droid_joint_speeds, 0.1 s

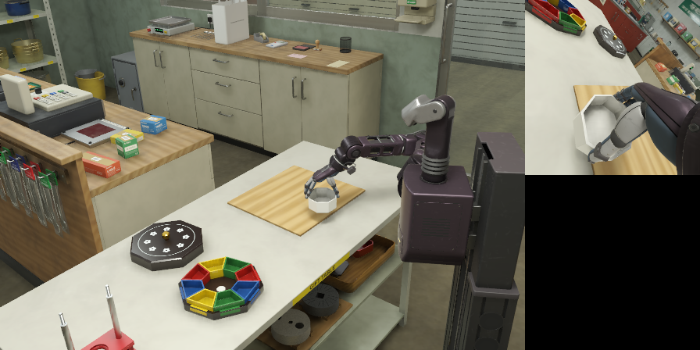R joints 118 107 -116 131 72 -60 20, 358 -361 106, 2 1 -100, 99 13 2, 81, tips 13 -14 102, 18 91 103, 3 90 105, -11 90 102, -23 82 89. Torso joints 591. Base. Camera 229 1230 1013, 18 -87 -46, -98 -18 -5

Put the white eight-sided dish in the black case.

[0.00, 0.02, 0.01, 0.01, 0.01, -0.01, -0.01, 0.05, 0.000, 0.000, 0.000, 0.000, 0.000, 0.000, 0.000, 0.000, 0.000, 0.000, 0.000, 0.000, 0.000, 0.000, 0.000, 0.000, 0.095, 0.191, 0.23]
